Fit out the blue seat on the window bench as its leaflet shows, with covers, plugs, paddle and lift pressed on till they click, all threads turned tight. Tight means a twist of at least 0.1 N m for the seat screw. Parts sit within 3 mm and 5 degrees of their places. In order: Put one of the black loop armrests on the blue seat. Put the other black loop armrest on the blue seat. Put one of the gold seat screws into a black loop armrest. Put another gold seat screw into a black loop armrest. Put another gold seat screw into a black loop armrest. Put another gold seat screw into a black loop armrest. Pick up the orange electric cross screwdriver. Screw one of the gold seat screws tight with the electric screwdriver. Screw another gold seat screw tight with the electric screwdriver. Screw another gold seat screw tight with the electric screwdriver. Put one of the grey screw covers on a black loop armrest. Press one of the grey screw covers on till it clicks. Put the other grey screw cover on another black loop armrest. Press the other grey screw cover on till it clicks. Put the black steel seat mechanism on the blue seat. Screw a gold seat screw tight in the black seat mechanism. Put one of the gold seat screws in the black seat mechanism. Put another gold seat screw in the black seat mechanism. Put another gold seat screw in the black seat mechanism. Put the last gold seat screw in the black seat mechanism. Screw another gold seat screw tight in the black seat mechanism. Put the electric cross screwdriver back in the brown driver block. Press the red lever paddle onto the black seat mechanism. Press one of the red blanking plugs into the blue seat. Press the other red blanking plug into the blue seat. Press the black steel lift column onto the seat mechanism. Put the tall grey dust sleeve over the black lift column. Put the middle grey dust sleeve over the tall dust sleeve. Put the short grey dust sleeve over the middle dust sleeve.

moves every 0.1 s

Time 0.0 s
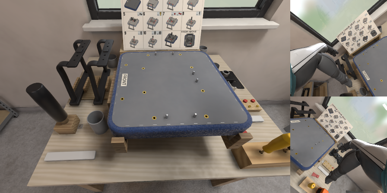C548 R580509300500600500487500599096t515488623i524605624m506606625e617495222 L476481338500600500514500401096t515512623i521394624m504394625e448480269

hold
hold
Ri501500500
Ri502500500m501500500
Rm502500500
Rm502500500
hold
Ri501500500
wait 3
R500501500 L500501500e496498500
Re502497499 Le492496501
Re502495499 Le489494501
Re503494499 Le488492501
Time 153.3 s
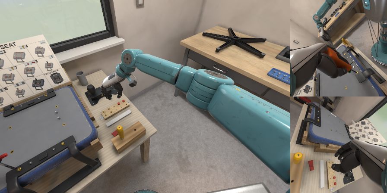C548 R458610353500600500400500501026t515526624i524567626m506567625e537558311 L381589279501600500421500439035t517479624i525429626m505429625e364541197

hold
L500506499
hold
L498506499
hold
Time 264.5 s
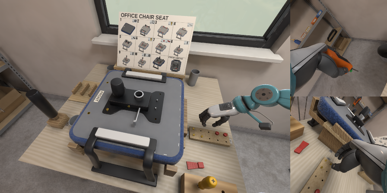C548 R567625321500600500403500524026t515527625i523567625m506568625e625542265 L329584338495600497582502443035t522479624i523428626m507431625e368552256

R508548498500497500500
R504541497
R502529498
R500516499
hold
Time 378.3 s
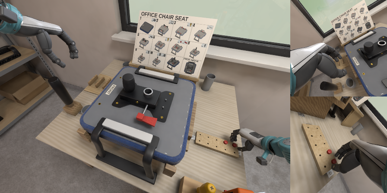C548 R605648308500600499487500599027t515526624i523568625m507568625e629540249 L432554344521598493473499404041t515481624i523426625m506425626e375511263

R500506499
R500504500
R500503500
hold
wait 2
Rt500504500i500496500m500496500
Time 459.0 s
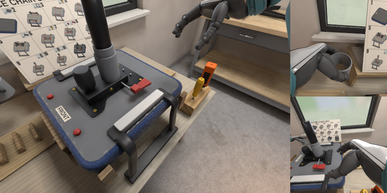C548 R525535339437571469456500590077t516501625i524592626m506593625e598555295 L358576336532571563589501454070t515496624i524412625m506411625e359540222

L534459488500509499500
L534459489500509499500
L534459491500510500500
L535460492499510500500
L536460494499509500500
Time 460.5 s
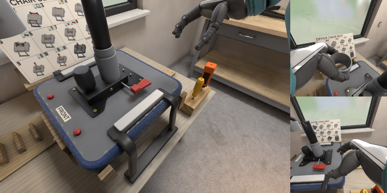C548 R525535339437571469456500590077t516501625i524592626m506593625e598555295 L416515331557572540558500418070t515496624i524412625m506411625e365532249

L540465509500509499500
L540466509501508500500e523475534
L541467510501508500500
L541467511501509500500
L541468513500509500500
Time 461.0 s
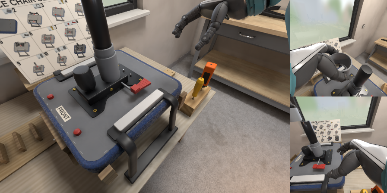C548 R525535339437571469456500590077t516501625i524592626m506593625e598555295 L438497335563572531544500410070t515496624i524412625m506411625e378520268

L541469514500508500500
L543471513501508500500
L545475514501508500500
L542488511501508499500
L535507506500506499500
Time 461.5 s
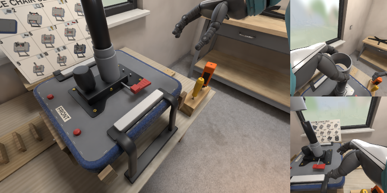C548 R525535339437571469456500590077t516501625i524592626m506593625e598555295 L460486341567572521530500405070t515496624i524412625m506411625e396509279

L522518502500504500500
L510518500
L502512499
L499506500
Le496499497
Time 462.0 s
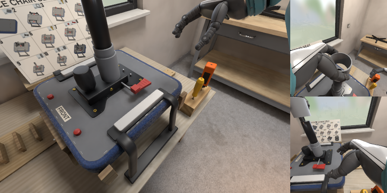C548 R525535339437571469456500590077t516501625i524592626m506593625e598555295 L465493341567572519528500404070t515496624i524412625m506411625e397513282

L500500500
hold
L500500500
L500502501
L500504501
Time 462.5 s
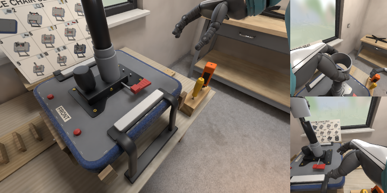C548 R525535339437571469456500590077t516501625i524592626m506593625e598555295 L465493341567572519528500404070t515496624i524412625m506411625e396512281

L500508502
L500514502500500501500
L500521501
L500528500
L500538500
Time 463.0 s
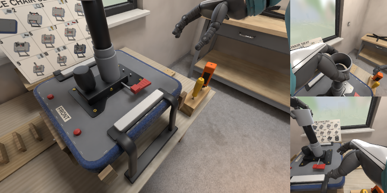C548 R525535339437571469456500590077t516501625i524592626m506593625e598555295 L465504342566572520528501404070t515496624i524412625m506411625e394518281

L499544500
L500547500
L500547500
L500543500499500500500
L500537500e490520493
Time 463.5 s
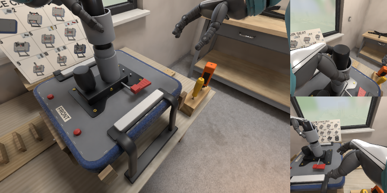C548 R525535339437571469456500590077t516501625i524592626m506593625e598555295 L465528342566572519528500404070t515496624i524412625m506411625e387534279

L500526500e494512495
L500516500e496508497
L500507500
hold
hold
hold
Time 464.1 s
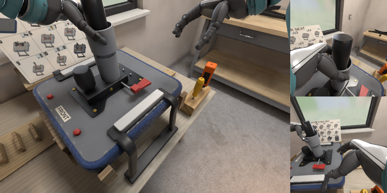C548 R525535339437571469456500590077t516501625i524592626m506593625e598555295 L465533342566572519528500404070t515496624i524412625m506411625e385537277

L500502500
L500504500500500501500
L500505499
L500505499500500501500
L500506499
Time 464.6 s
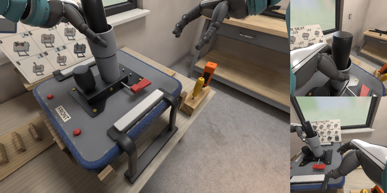C548 R525535339437571469456500590077t516501625i524592626m506593625e598555295 L465535341566573519528500404070t515496624i524412625m506411625e385538277

L500507500
L500506500
L500504500
hold
hold
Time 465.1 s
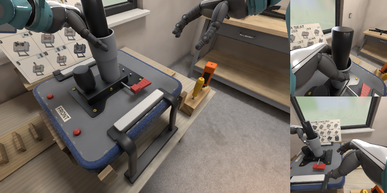C548 R525535339437571469456500590077t516501625i524592626m506593625e598555295 L465538341565573519528500404070t515496624i524412625m506411625e385540276

hold
L500505500
L500512500
L500523500
L500532501
L500536501
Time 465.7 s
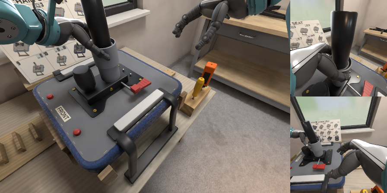C548 R525535339437571469456500590077t516501625i524592626m506593625e598555295 L465546342565573519528500404070t515496624i524412625m506411625e383545275

L500534500
L500525500e496510493
L500514500
L500507499
L500506500
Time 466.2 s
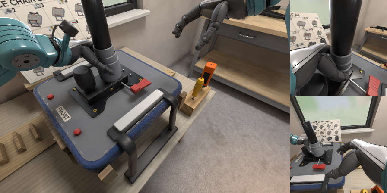C548 R525535339437571469456500590077t516501625i524592626m506593625e598555295 L465558342566573519528500404070t515496624i524412625m506411625e382550272

hold
hold
hold
Lt500491500i499504500m500504499
Lt501500500i500500501m500501500
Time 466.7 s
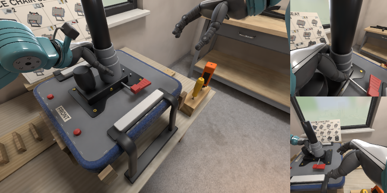C548 R525535339437571469456500590077t516501625i524592626m506593625e598555295 L465559342565573519528500404070t515496624i524412625m506410625e382551272

Lt500501500i500499500m500499500
Lt500501500i500499500m500498500
Lt500501500i500498499m500498500
Lt500502500i500497500m500497500
Lt500508500i500491500m500492500
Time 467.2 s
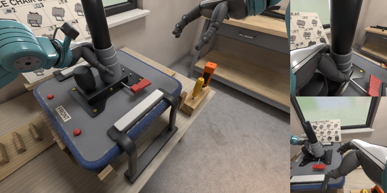C548 R525535339437571469456500590077t516501625i524592626m506593625e598555295 L465559342565573519528500404078t516500624i524408625m506407625e382551272

Lt500509500m500491500
Li500493500
hold
hold
hold
L498500499
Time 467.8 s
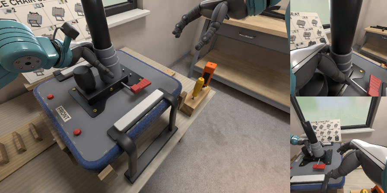C548 R525535339437571469456500590077t516501625i524592626m506593625e598555295 L465559342565573519528500404095t516508624i524399626m506399625e382551272

L493499497
L487497496
L481495495
L477490493
L473483491
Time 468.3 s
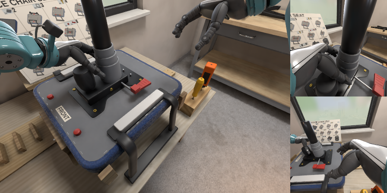C548 R525535339437571469456500590077t516501625i524592626m506593625e598555295 L457556339566573519528500404095t517508624i524399626m506399625e377549267

L469478490t498499500
L466475491
L469478492t494499500
L476482494
L486488496t499500500
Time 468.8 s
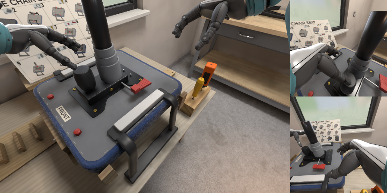C548 R525535339437571469456500590077t516501625i524592626m506593625e598555295 L442545335566573519528500404094t514508624i524399626m506399625e370544257

Lt501500500
hold
hold
hold
hold
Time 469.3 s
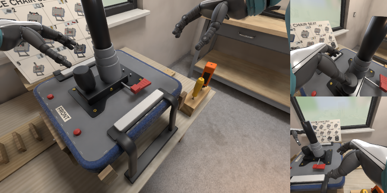C548 R525535339437571469456500590077t516501625i524592626m506593625e598555295 L441544335565573519528500404094t515508624i524399626m506399625e369543256

hold
hold
hold
hold
hold
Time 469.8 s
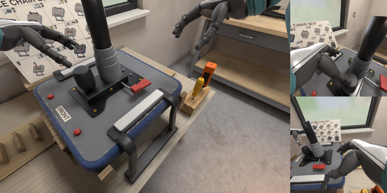C548 R525535339437571469456500590077t516501625i524592626m506593625e598555295 L441544335565573519528500404094t515508624i524399626m506399625e369543256

done
